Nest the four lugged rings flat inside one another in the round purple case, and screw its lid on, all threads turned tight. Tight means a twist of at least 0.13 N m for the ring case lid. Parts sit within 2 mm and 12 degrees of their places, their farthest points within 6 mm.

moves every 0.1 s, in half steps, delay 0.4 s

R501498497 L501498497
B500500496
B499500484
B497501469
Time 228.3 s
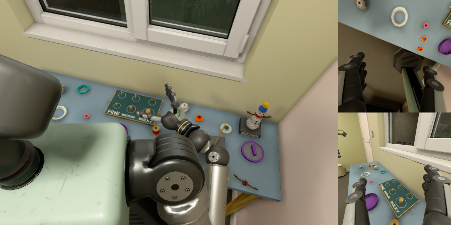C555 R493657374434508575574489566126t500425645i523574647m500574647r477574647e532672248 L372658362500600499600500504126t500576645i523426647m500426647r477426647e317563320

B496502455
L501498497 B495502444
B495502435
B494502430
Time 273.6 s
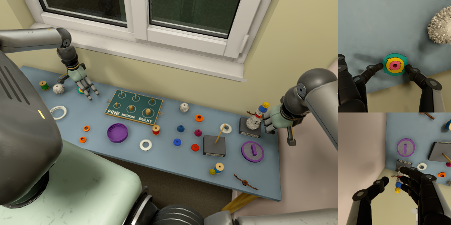C555 R603654346527593525404526506025t500478645i523520647m500520647r477520647e589577257 L395712438500600500425500567048t500532645i523397629m500466647r477399631e362602382

Lt500495500m500501500
Lt500495500m500501500
Lt500495500m500501500
Lt500495500m500501500
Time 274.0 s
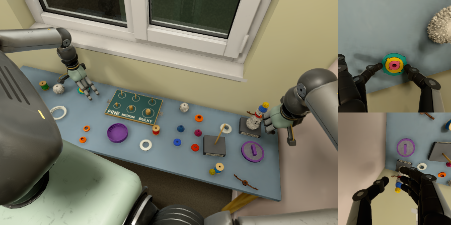C555 R603654346527593525404526506025t500478645i523520647m500520647r477520647e589577256 L395712438500600500425500567048t500530645i523397629m500465647r477399631e363602382

Lt500494500m500501500
Lm500501500
L498502496t500494500m500501500
Lt500494500m500501500
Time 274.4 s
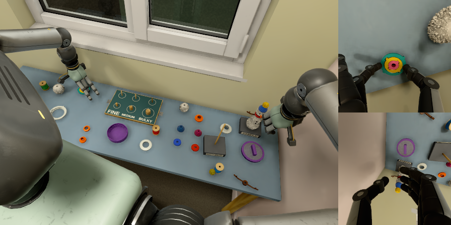C555 R603654346527593525404526506025t500478645i523520647m500520647r477520647e589577256 L395712438500600500426500567047t500528645i523397629m500463647r477399631e362602382

Lt500494500
Lt500493499
Lt500493499
Lt500493499m500500499
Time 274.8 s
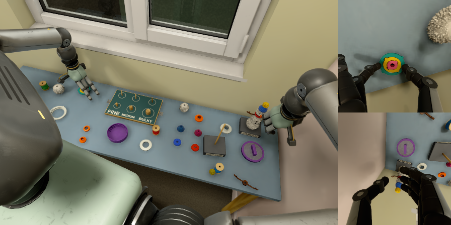C555 R603654346527593525404526506025t500478645i523520647m500520647r477520647e589577257 L395711438500600500426500567044t500524646i523397629m500462647r477399631e362602382

Lt500498499m500501499
Lt500496498i500502502m500507499r500499499
Lt500493497i500506505m500513498r500502502
Lt500491497m500516498r500506505
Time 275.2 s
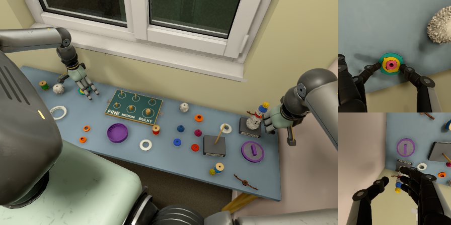C555 R603654346527593525404526506025t500478645i523520647m500520647r477520647e589577257 L395711438500600500426500567041t500520645i523397629m500461647r477399631e362602382

Li500506505r500507506
Li500506505r500508506
Li500506505
Li500507505r500504502
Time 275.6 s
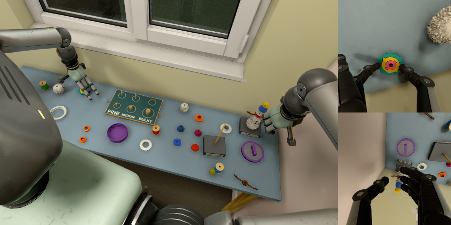C555 R603654346527593525404526506025t500478645i523520647m500520647r477520647e589577257 L395711438500600500426500567041t500519645i523399631m500460646r477400632e362602382

L498500496
L498490496
L498476496i500503502r500497498
L498452496503502500500
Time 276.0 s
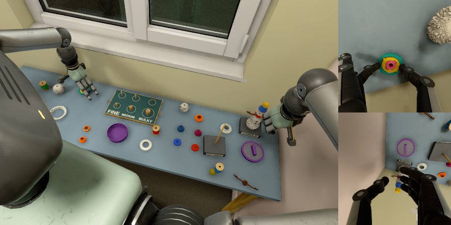C555 R603654346527593525404526506025t500478645i523520647m500520647r477520647e589577256 L395711438500600500426500567041t500519645i523406636m500460646r477410639e362602382

L498434490504504501500i500503502e477464491
L488426471509512502500e455460475
L476428454516518503500e425466455
L466452435516522503500
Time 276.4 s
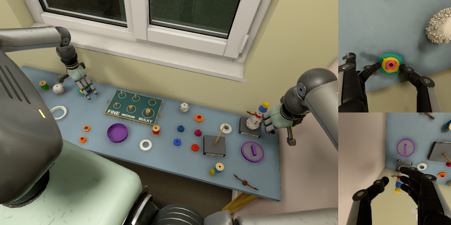C555 R603654346527593525404526506025t500478645i523520647m500520647r477520647e589577256 L395710438500600500426500567041t500519645i523411640m500460646r477415643e362601382

L459474421513524503500
L456490416505526504500
L459498415499526504500
L459508415493524502500
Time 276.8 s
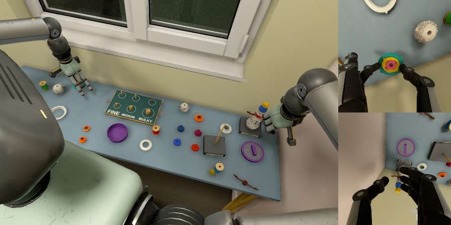C555 R604654346527593525404526506025t500478645i523520647m500520647r477520647e589577256 L393695433499600508431494573041t500519645i523414642m500460646r477414642e350593375

L459516421486524501500
L466526437484520500500
L477532457484516500500
L489530475489510501500
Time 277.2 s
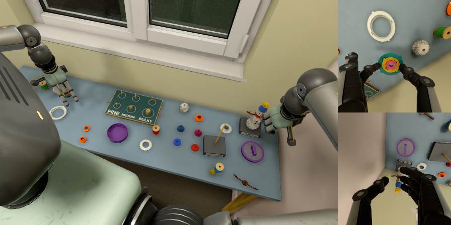C555 R603654346527593525404526506025t500478645i523520647m500520647r477520647e589577257 L384691415499599513447488584041t500519645i523414642m500460646r477414642e333595361

L496524492494506500500
L498512499
L501502498498502499500
hold
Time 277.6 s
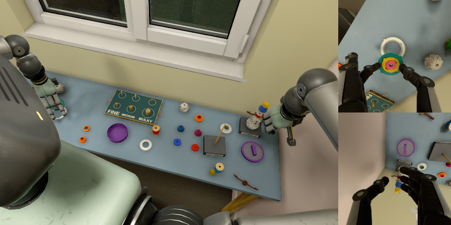C555 R603654346527593525404526506025t500478645i523520647m500520647r477520647e589577257 L376698400500600502462498592041t500519645i523414642m500460646r477414642e327599354

hold
L498500499
hold
hold
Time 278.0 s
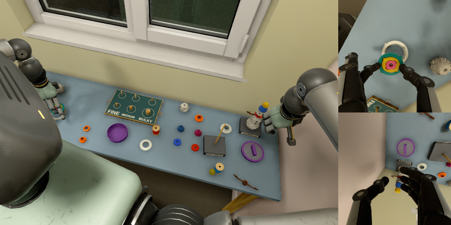C555 R603654346527593525404526506025t500478645i523520647m500520647r477520647e589577257 L376700400500600500464500593041t500519645i523414642m500460646r477414642e327599354

hold
L492508501
L485520503
L480528504
L482528503
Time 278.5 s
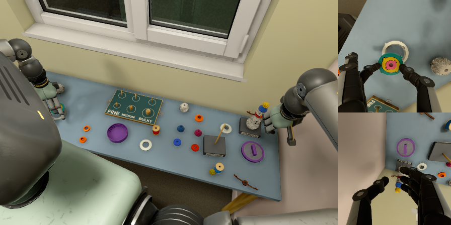C555 R603654346527593525404526506025t500478645i523520647m500520647r477520647e589577257 L376701400500600500464500593041t500519645i523414642m500460646r477414642e327599354

L486524501
L493518499
L498508499
hold
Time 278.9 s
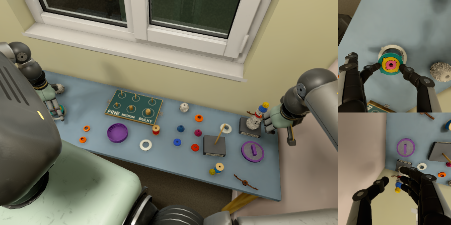C555 R603654346527593525404526506025t500478645i523520647m500520647r477520647e589577257 L373705401500600500464500593041t500519645i523414642m500460646r477413642e327600354

hold
L500500497
hold
hold
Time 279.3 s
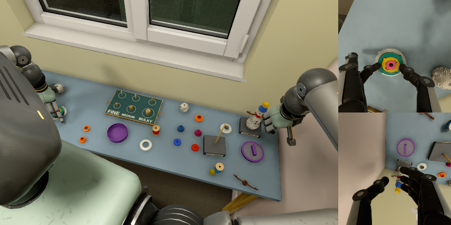C555 R603654346527593525404526506025t500478645i523520647m500520647r477520647e589577257 L372709401500600500464500593041t500519645i523414642m500460646r477413642e328600355

hold
L501498498
L503500500
L501504498
L500506497
L500506497
Lt500491497i500499499r500497498
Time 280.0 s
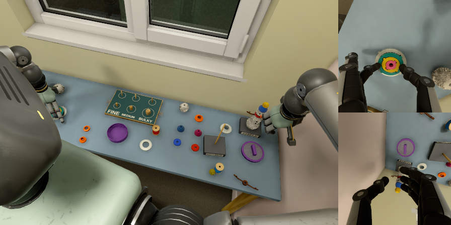C555 R603654346527593525404526506025t500478645i523520647m500520647r477520647e589577257 L372709401500600500464500593041t500519645i523414642m500460646r477413641e328601355

Lt500498499i500495497m500512499r500496497
L501496498t500511500i500492494m500506500r500492494
L501494498t500520500i500490493m500501500r500486489
L498492499t500521499i500488490m500498500
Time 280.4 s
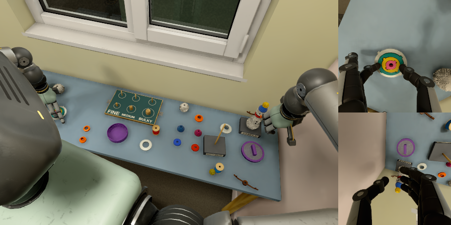C555 R603654346527593525404526506025t500478645i523520647m500520647r477520647e589577257 L372711401500600500464500593041t500519645i523414642m500460646r477413641e328601355

L498492499t500515499i500488490
L500488497500498500500t500503500i500492493m500503500
L500482497500492500500t500501500m500501500r500494495
L500478497500484500500t500503500i500497497m500497500r500497498
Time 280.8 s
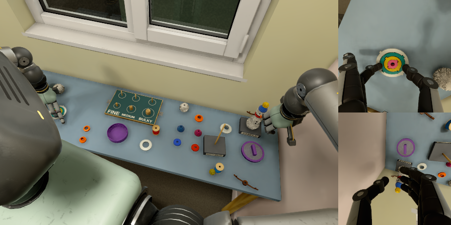C555 R603654346527593525404526506025t500478645i523520647m500520647r477520647e589577257 L372710401500600500464500593049t500530645i523407637m500464646r477407637e328601355

L498482499500484500500r500496496
L500490500500486500500t500504500
L501494498500488500500
L501496498500492500500
